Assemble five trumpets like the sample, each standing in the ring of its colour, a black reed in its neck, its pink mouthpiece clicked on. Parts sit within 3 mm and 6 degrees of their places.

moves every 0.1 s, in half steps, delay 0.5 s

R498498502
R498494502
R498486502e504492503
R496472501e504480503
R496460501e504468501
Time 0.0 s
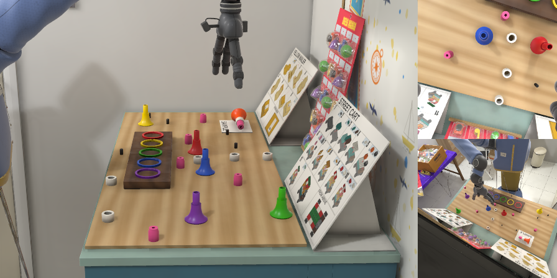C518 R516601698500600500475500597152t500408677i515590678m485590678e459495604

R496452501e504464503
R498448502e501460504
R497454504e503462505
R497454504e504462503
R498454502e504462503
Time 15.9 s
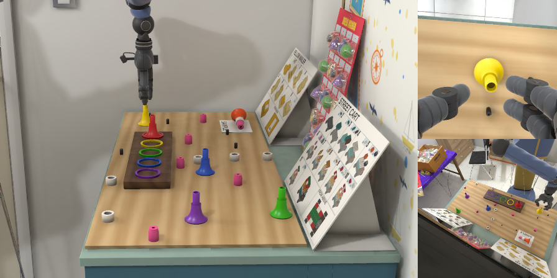C518 R444647811500600503496497600041t500468677i515531678m485531678e454513711

R500556502t500505500i500494500e501538516
R500554500t500505500i500494500m500495500e501536513
R498542500t500505500i500494500
R496528501t500505500i500494500m500495500
R496516499t500505500i500494500m500495500
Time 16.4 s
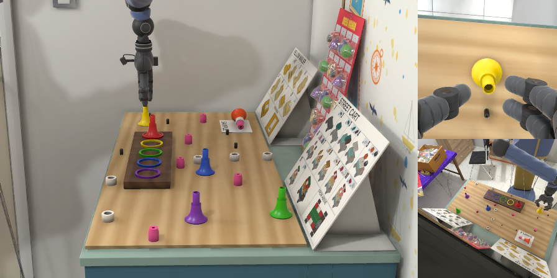C518 R444651811500600503495497600033t500471677i515527678m485528678e454517712

Rt500505500i500494500m500495500
Rt500501500i500499499m500495500
Rt500503498i500497498m500498499
R498498502t500507497i500494497m500496498
Rt500511496i500492497m500494497
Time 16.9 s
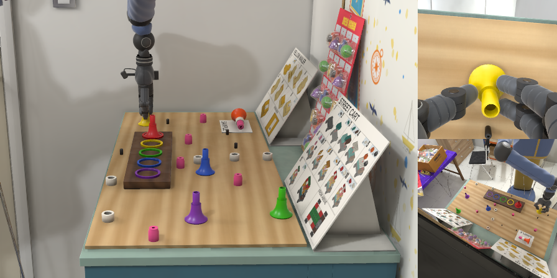C518 R444662811500600503495497600019t500479677i515518679m485521678e454523714

Rt500508497i500494498m500495498
hold
R498496502t500508497m500494498
R498484500i500494498
R499470494
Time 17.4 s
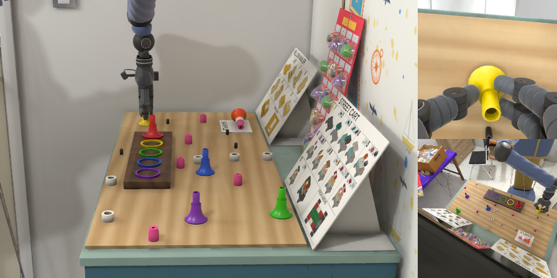C518 R444662811500600503495497600015t500480676i515516678m485520678e454523714

R503458476i500493498
R505454456m500493498e510466453
R510450433t500509497e515462430
R513450417e516462413
R513450409t500510496i500492497m500492497e513462407
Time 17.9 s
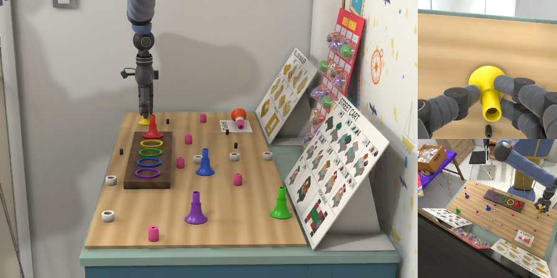C518 R444659811500600503495497600015t500481676i515516678m485520678e454521712

R513450407e509462406
R515450409t500511496m500491497e505462407
R515452409e501464406
R513460407e500472404
R514468405e498480402
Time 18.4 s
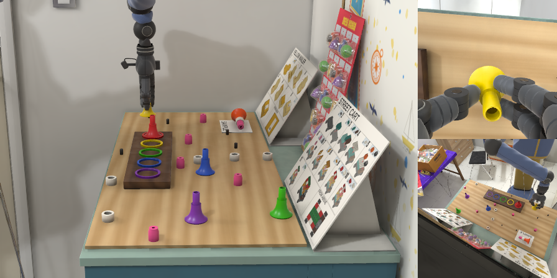C518 R448646792501600504495496600015t500481676i515516678m485520678e458511693

R517482401e496488401
R517494399e494496401
R515508401500500502500e492502402
R515522407e492512412
R512536425
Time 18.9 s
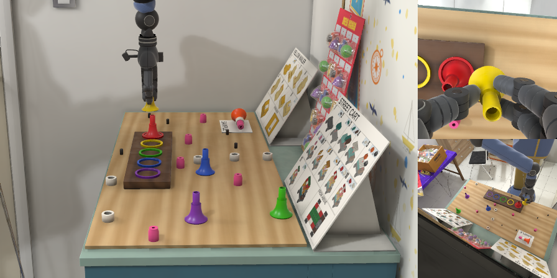C518 R452635767500600504495496600014t500481676i515516678m485519678e458501666

R507548446498500500500
R503546466
R503536478
R500520488
R497510493
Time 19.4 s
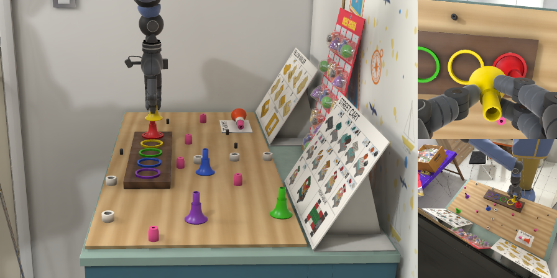C518 R457639741500600504496496600014t500481676i515516678m485519678e457503642

R496504497
hold
hold
hold
R487506501502500500500e500506498
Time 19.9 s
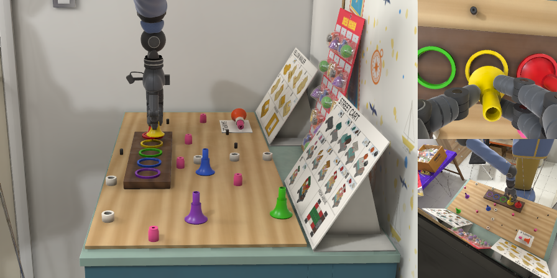C518 R458648735500600504495496600014t500481676i515516678m485519678e457509638

R477516501
R482522500502500500500
R492520500
R500514502
R500512502
R498512502
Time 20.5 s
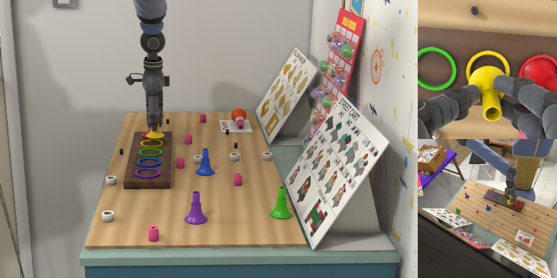C518 R457650735499600504496496600014t500481676i515516678m485519678e458510638

R496510501
R498506502
hold
hold
R501494504
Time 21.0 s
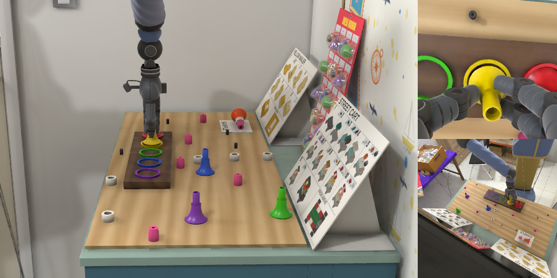C518 R456655735499600505495495600014t500481676i515516678m485519677e458513638

R502484502
R500474502
R498468502e495480495
R506474501e496484499
R518482502e497488495
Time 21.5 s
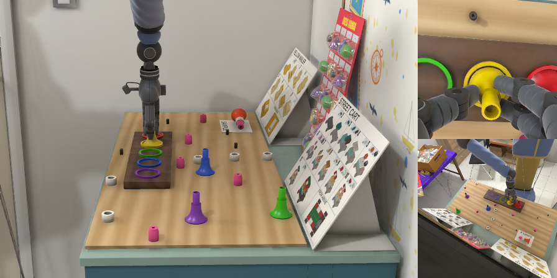C518 R455656735499600505495495600014t500481676i515516678m485519677e458514638

R514490501e498500498
R504494501
hold
hold
hold
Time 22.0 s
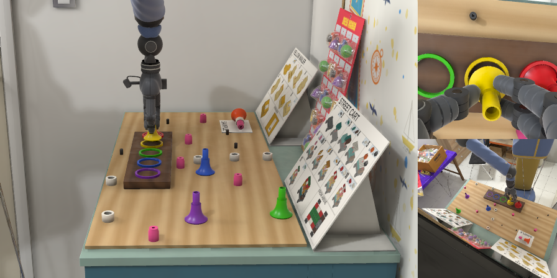C518 R457650735499600505495495600014t500481676i515516678m485519677e457509637

hold
R485506503497500504500
R475514503497500505500
R481518502
R492516500
R498514502
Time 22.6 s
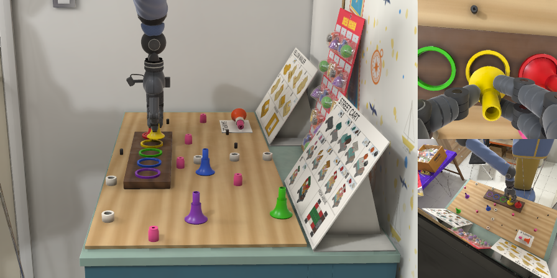C518 R459649735499600505496495600014t500481676i515516678m485519677e457509637

R498514502
R498512502
R498510502
R498504502
hold
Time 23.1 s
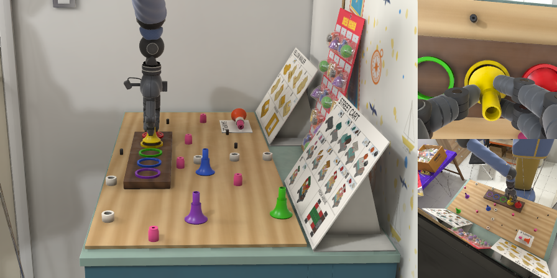C518 R455654735497600503496496600014t500481676i515516678m485519677e458513639

Ri500493498
hold
Rt500508497i500495499m500493498
Rt500503499i500498499m500498499
R498500502t500499500i500501500m500501500
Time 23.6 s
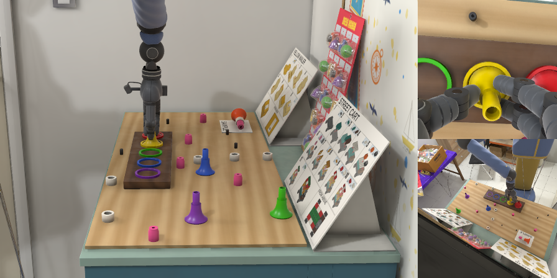C518 R455656735497600504496496600015t500480676i515517678m485520677e459514639

R498498502t500498500i500502500m500502500
R498494502t500497500i500503500m500503500
R498480502t500496500i500504500m500504500e497488504
R498464502t500489500i500514500m500511500e494476499
R498444502t500491500i500512500m500508500e490466490
R501434496i500508500e487464483
R524442474t500498500e483468462
R547462449498500500500e482480447
R561484431e482494439
R566496428e482502439
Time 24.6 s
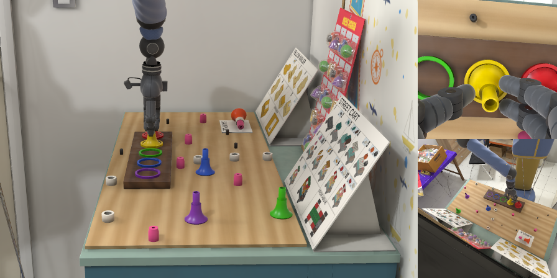C518 R455650735497600504496496600037t500470676i515528678m485530678e457509638

R566502428500500498500e482506441
R566502428e483506445
R567502426499502496500e484508452
R564504428e486528448
R564504428e487544444
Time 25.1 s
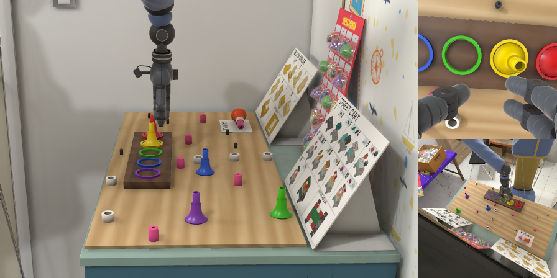C518 R468641722497600503496497600040t500468676i515531678m485531678e453504625

R566504428498500498500
R561504435
R548506447
R532508462498500498500
R521510476
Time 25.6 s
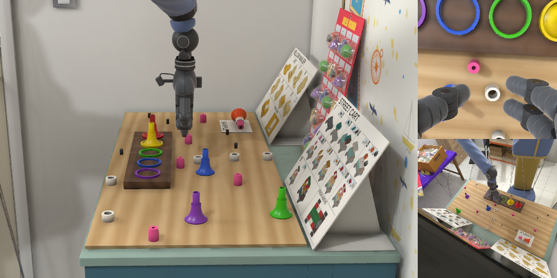C518 R487643702498600504496496600040t500468676i515531678m485531678e448508610

R511506488
hold
hold
hold
hold
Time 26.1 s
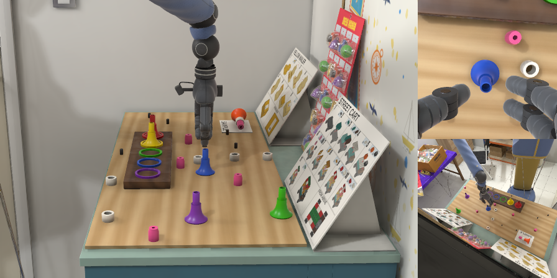C518 R499646689499600503496497600040t500468676i515531678m485531678e446512604

hold
hold
R497496504
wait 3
R495520505500500498500t500504500i500495500m500496500e505512505
R494544507e510526510
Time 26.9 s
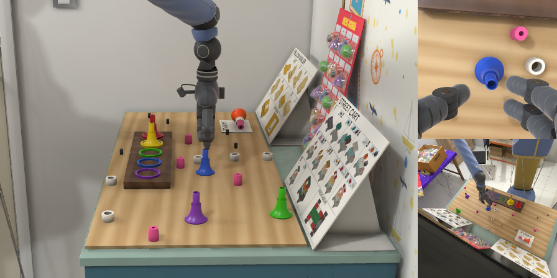C518 R500646688499600503496497600040t500468676i515531678m485531678e446512604

R495558505t500504500e511546504
R497556504t500504500i500495500m500496500e509564496
R498546502t500504500e506556493
R498532500t500504500i500496500m500496500
R498512502t500504500i500495500m500496500
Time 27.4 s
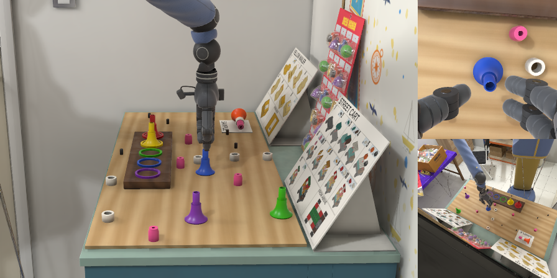C518 R499651689500600503496497600034t500471676i515527678m485528678e447514605

Rt500504500m500496500
Rt500504500i500495500m500496500
Rt500499500i500501500m500496500
Ri500501500m500496501
Rm500496500
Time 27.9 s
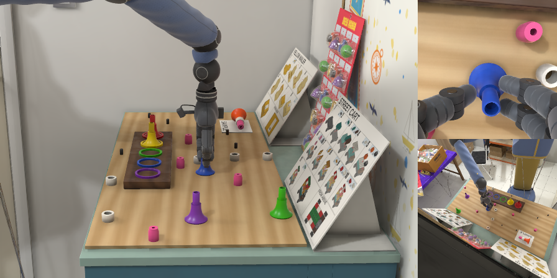C518 R499662689500600503496497600023t500477676i515521678m485523678e449524605

Rm500495500
Ri500499500m500499500
R498494502t500504499i500496499m500498499
R496484501t500506498i500495498m500497498
R491472502
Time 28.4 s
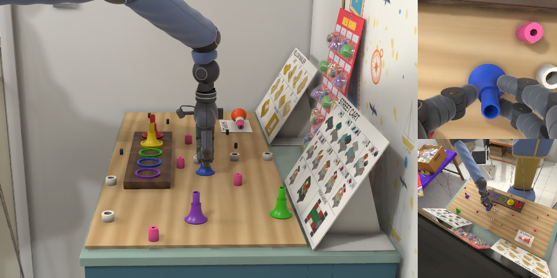C518 R499662689500600503496497600020t500477676i515521678m485517678e449524605

R473462503t500506499i500496499m500495499
R450458504t500507498i500496499m500495498
R427460505502500500500m500494498e480480469
R411466506i500495499
R403472506t500508497i500494498m500493498
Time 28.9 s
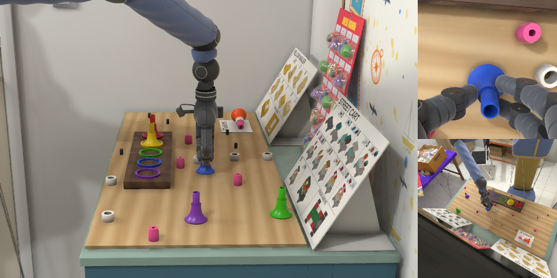C518 R499659689500600503496497600017t500478676i515518677m485516678e448523604

R402478508t500509497
R411484508t500510496i500493497m500491497e488496481
R423486508e491496486
R440490506t500509497i500494498m500492497e492500488
R454498505t500507498i500495499m500493498e494504489
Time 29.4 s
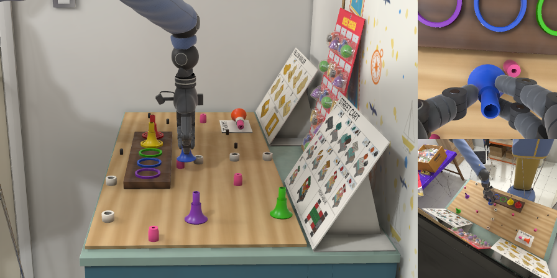C518 R480650690501600504496496600016t500479676i515518678m485516678e443518596

R473500503
R483500503
R491500502
hold
hold
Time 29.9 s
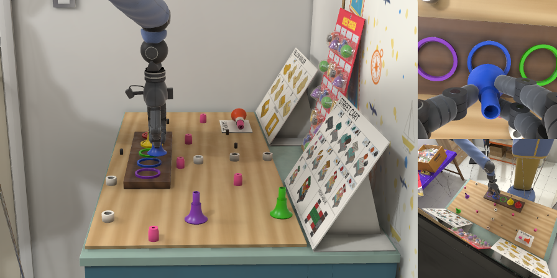C518 R462648691501600504496496600015t500479676i515518677m485516678e440517592

hold
R491508502502500502500
R485518503
R487522501500500502500
R493518503
R497516504
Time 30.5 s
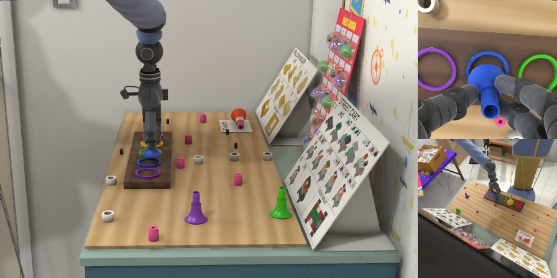C518 R460648691500600504496496600015t500479676i515518678m485516678e440517592

R498512502
R498510502
R498510502
hold
hold
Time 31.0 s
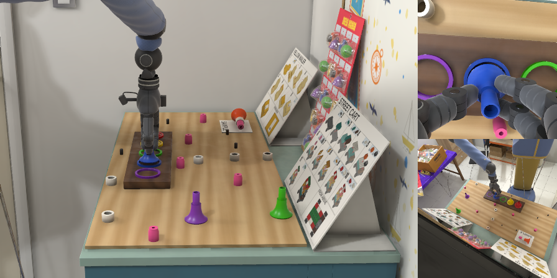C518 R458654692498600504496496600015t500479676i515518678m485516678e442521593

Rt500509497m500493497
Rt500510497i500494498m500492497
Rt500508497i500495498m500494497
Rt500503499i500498499m500498499
R498498500t500499500i500501500m500501500
R498496502t500498500i500502500m500502500
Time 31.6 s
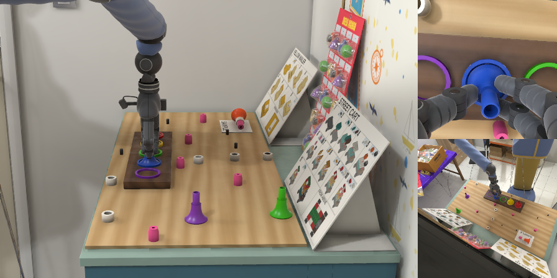C518 R458656692498600504496496600017t500478676i515518678m485516678e442522593

R496492501t500496500i500503500m500503500
R496480501t500495500i500504500m500504500
R498462502t500490500i500511500m500514500e492480490
R498440500t500493500m500512500e486468487
R502430492e480462479
R514446462
R529466428
R536486405
R537496399e445510429
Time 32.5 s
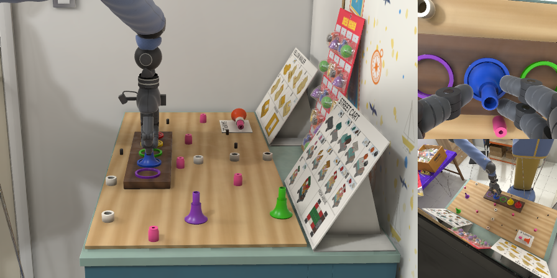C518 R458649691499600505496495600037t500468676i515528678m485528678e440518591

R539500402e449508440
R538500406498500498500e450510445
R538500406
R538500404
R537502401
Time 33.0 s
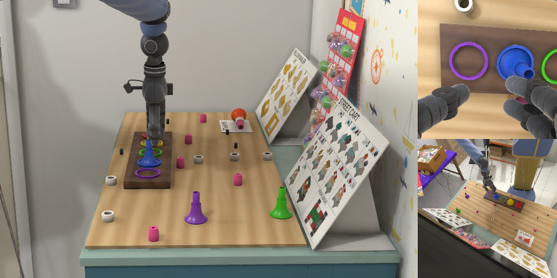C518 R466641672498600505496495600041t500468676i515531678m485531678e428516576

R537500401e462512466
R539500402e464508468
R538500404496502497500e469510473
R536504403e474512478
R536504405
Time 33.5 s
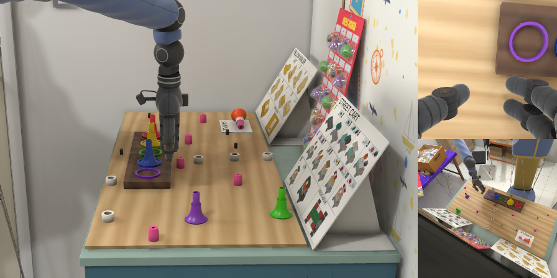C518 R477642646499600505496495600041t500468676i515531678m485531678e415520561

R532506415
R527508428
R521510447
R514512464
R506506483
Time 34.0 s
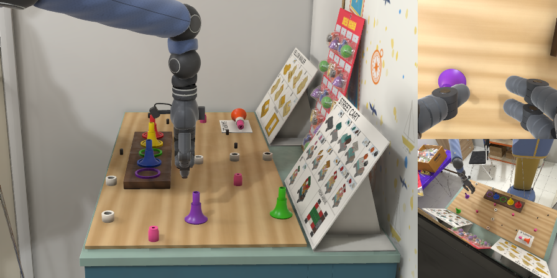C518 R488643620499600505497495600041t500468676i515531678m485531678e406523554

hold
hold
hold
R498518510t500504500i500497500m500496500
R499542514498498498500i500496500m500495500
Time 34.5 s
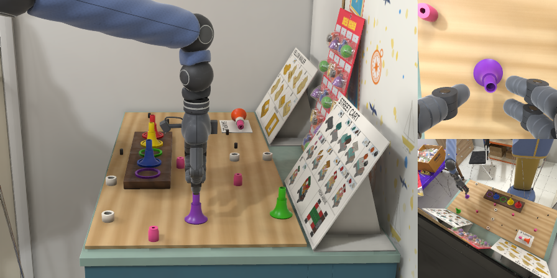C518 R494647606499600504497496600041t500468676i515531678m485531678e404525552

R500554512t500504500i500496500e520528512
R499552506t500504500i500496500m500495500
R496540501t500504500i500496500m500496500
R496526499t500504500i500496500m500495500e504522501
R496512501t500504500i500496500m500495500
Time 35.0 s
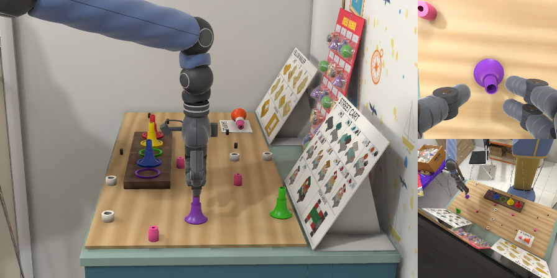C518 R494651608500600503496497600035t500470676i515529678m485528678e406526553

Rt500504500i500496500m500495500
R498496502500500500500t500504500i500496500m500495500
R498496502t500504500i500496500m500495500
Rt500499500i500496500m500501500
Rt500502500i500499500m500498500
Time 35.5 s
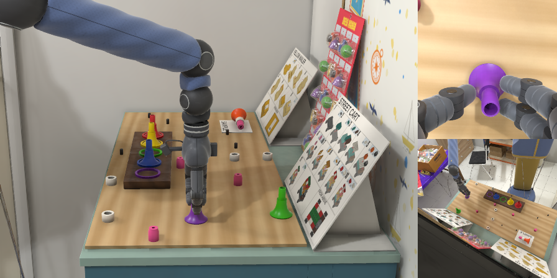C518 R494662608500600503496497600023t500476676i515523678m485521678e408532554

Rt500506498i500497499m500495498
Rt500509497i500496498m500493498
R498494502i500495498
R497482504t500508497i500494498m500493498
R494468509
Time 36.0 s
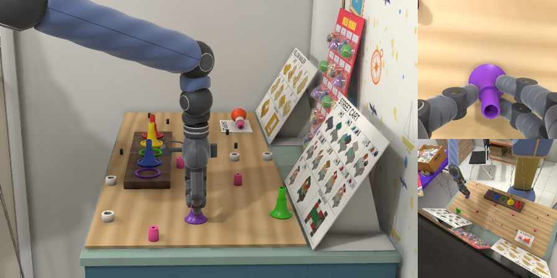C518 R494662608500600503496497600018t500478677i515519678m485518678e408532554

R484460529
R471462551m500494498
R460466575
R452470592t500509497i500494498m500493498e514490511
R447476599i500493498e523486519
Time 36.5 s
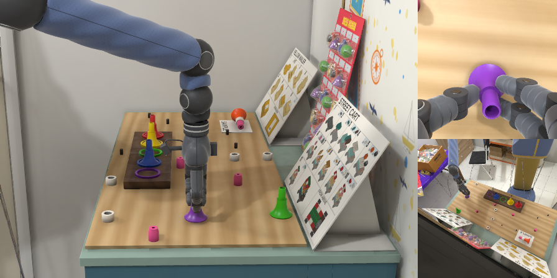C518 R493659609500600503496497600015t500480676i515519678m485517678e407531554

R446478601t500510496m500492497e525490519
R446480601t500511496i500492497m500491497e528492522
R446484601e533490527
R447486599e538492532
R447488599i500492497e541494537
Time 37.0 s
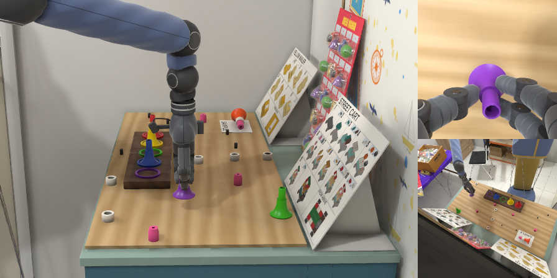C518 R483651629501600503496497600015t500480676i515519678m485517678e409528555

R450492592e541494539
R457494579e534498532
R467498559e526500524
R477502542e520502521
R485506525
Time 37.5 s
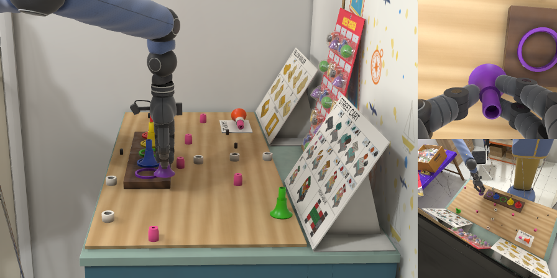C518 R469647655501600503496497600015t500480676i515518678m485516678e419525564

R491504514
R494500507502502500500
hold
hold
hold
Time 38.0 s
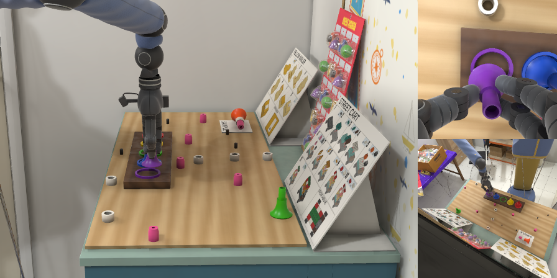C518 R461648669500600503496497600015t500480676i515518678m485516678e427524572

R490508500
R482518498502500498500
R484522497
R490518498
R496514501
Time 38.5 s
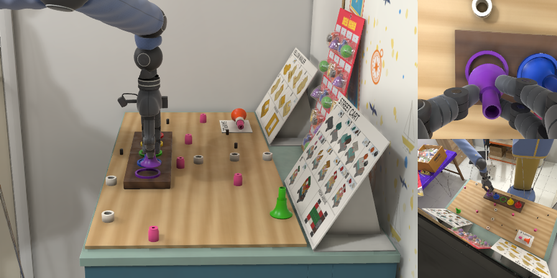C518 R461648670500600504497496600015t500480676i515518678m485516678e427525572

R499512504
R500512502
R498510502
R496504501
hold
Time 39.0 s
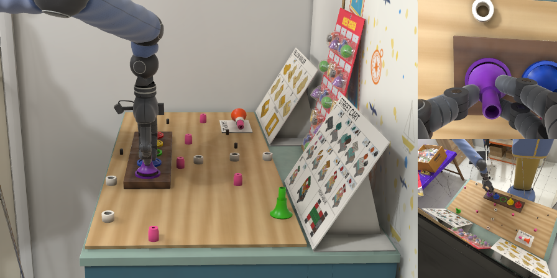C518 R458654669500600505497495600015t500480676i515518678m485516678e426528571

hold
Rt500506498i500496499m500496498
Rt500499500i500499500m500499500
R496496501t500498500i500501500m500501500
R496492501t500497500i500503500m500503500
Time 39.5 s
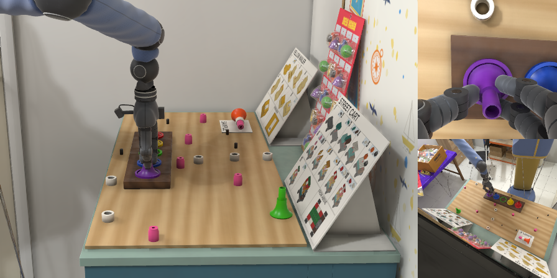C518 R459656669501600505497495600015t500480676i515519678m485517678e426529571

R498480502t500497500i500504500m500504500e495486495
R498462502t500493500i500509500m500511500e491482492
R498440502t500491500i500509500m500512500e488478491
R505430497i500507500e486476491
R535444479e483482484
R568466459e486488489
R587488447i500501500
R591496445498500500500
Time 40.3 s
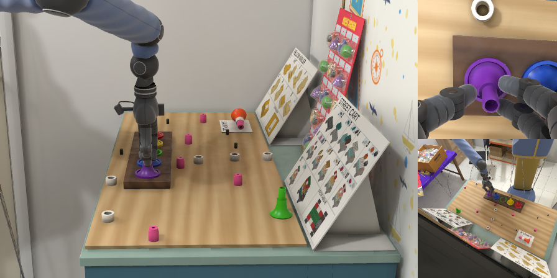C518 R458651669501600505497495600029t500473676i515525678m485524678e425525570

R591496445
R588496449
R589498447e510498510
R589498447
R591498445
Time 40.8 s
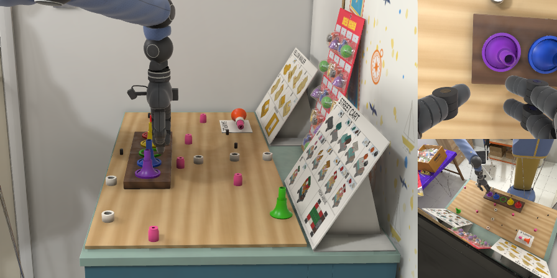C518 R474641660500600505497495600040t500468676i515531678m485531678e422522568

R589500447
R591498447498498498500
R589498447e533498538
R589498447
R589498447496500497500
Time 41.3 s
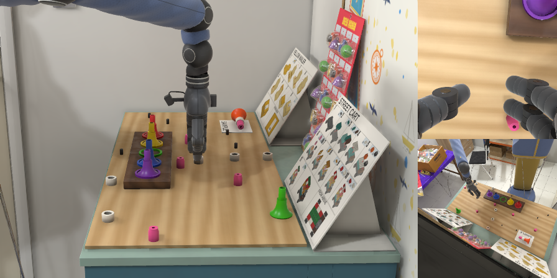C518 R498641646500600505497495600041t500468676i515531678m485531678e425522571

R589502447
R588504449
R577506453
R565506461
R547510471e536518552
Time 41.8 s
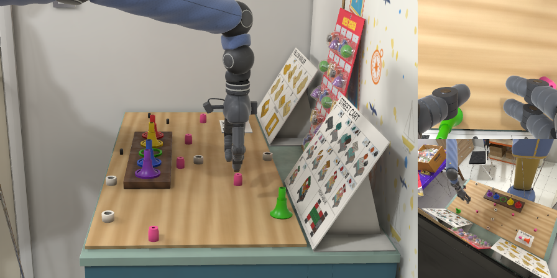C518 R523642631500600505496495600041t500468676i515531678m485531678e433522580

R532510482e529514545
R514506493
hold
hold
hold
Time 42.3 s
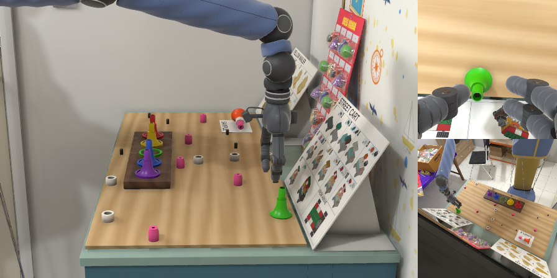C518 R545644618500600504496496600041t500468676i515531678m485531678e442525593

R495520503500502502500t500504500i500496500m500496500
R493544503m500495500
R495558503t500504500i500496500m500495500
R496554501t500504500i500496500m500495500
R496542501t500504500i500496500m500495500
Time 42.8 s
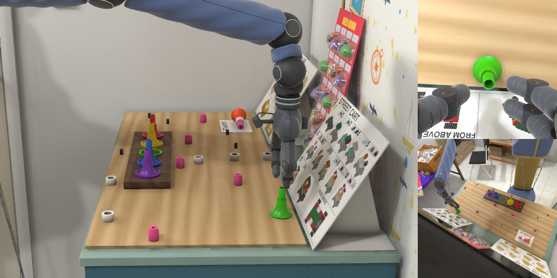C518 R548646616501600503496497600041t500468676i515531678m485531678e443525595

R496530501t500504500i500496500m500495500
R498512502t500504500i500496500m500495500
Rt500504500i500496500m500495500
Rt500504500i500496500m500495500
Rt500504500i500496500m500495500
